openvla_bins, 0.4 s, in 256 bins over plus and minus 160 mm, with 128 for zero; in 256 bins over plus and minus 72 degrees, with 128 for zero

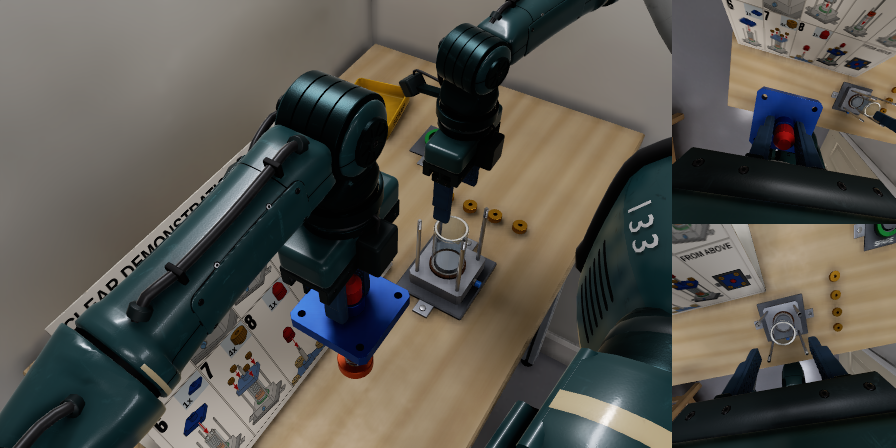R 157 -39 825, 6 64 76, 57 -65 50, 66. L 11 66 589, 7 64 76, 55 -66 51, 27. Base. Camera 794, -6 -65 -76

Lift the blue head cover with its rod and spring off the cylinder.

130 158 163 128 128 128 154 127 129 127 128 128 128 0 128 128 128
